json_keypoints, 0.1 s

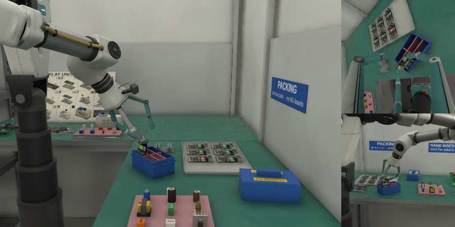R 426 -145 913, 48 39 -79, -63 -48 -62, 55, tips 0 -35 199, 29 17 199, -29 17 199. Camera 522 -1037 1162, -1 98 -20, 100 1 0
{"arm": {"points": [368.7, -191.2, 1007.0, 449.9, -126.7, 935.8, 402.8, -162.7, 889.4], "thumb": [0.0, -34.7, 199.3], "index": [29.5, 16.6, 199.4], "middle": [-29.2, 16.6, 199.5]}}

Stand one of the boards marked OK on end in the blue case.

{"arm": {"points": [362.3, -195.7, 997.2, 442.9, -131.5, 925.5, 396.9, -167.0, 880.0], "index": [28.2, 16.3, 199.2], "middle": [-27.7, 16.4, 199.2]}}
